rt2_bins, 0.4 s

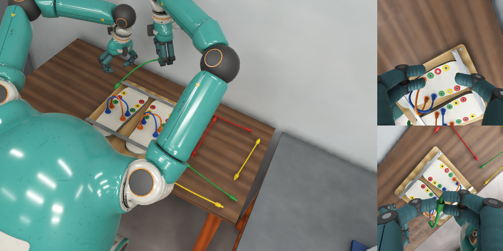R 493 -49 1051, -2 -13 -99, -67 -73 11, 6, tips 0 -13 129, 12 11 130, -12 10 131. L 500 131 923, 3 14 -99, 85 -53 -5, 43, tips 0 31 130, 12 -29 130, -12 -29 130. Base. Camera -280 -398 1752, 62 17 -76, 43 -89 15

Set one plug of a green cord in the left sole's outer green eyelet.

0 108 134 113 124 114 29 255 128 128 128 128 128 128 128 128 128 128 128 128 128 128 128 169 128 128 128 128 128 128 128 128 128 128 128 128
